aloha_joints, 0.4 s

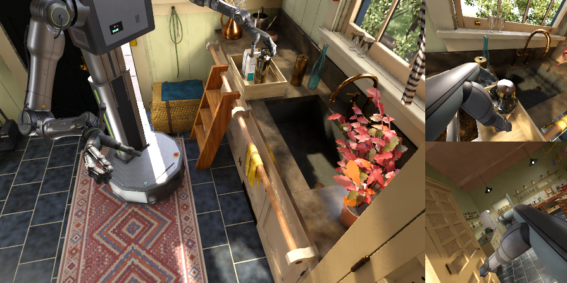R joints 2 36 116 -35 -41 127, 660 -498 1190, 97 17 -17, 23 -87 44, 114, tips 18 -13 147, 25 124 148, 5 125 149, -15 125 145, -33 123 122. L joints -11 66 101 55 -31 67, 557 602 1025, 42 -50 -76, -76 -65 0, 108, tips 18 7 148, 25 -118 149, 4 -119 149, -15 -119 145, -33 -119 125. Torso joints 882. Camera 1153 -748 1798, -39 56 -73, 81 58 1
[-0.194, 1.144, 1.764, 0.954, -0.549, 1.169, 0.95, 0.018, 0.007, 0.148, 0.025, -0.118, 0.149, 0.004, -0.119, 0.149, -0.015, -0.119, 0.145, -0.033, -0.119, 0.125, 0.030, 0.630, 2.031, -0.609, -0.717, 2.212, 1.00, 0.018, -0.013, 0.147, 0.025, 0.124, 0.148, 0.005, 0.125, 0.149, -0.015, 0.125, 0.145, -0.033, 0.123, 0.122, 0.882]

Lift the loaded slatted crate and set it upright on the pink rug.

[-0.311, 1.339, 1.789, 1.066, -0.415, 1.238, 0.95, 0.018, 0.008, 0.148, 0.025, -0.118, 0.148, 0.004, -0.120, 0.149, -0.014, -0.119, 0.145, -0.033, -0.119, 0.125, 0.031, 0.629, 2.030, -0.608, -0.718, 2.210, 1.00, 0.018, -0.013, 0.147, 0.025, 0.124, 0.148, 0.005, 0.125, 0.149, -0.015, 0.125, 0.145, -0.033, 0.123, 0.122, 0.882]
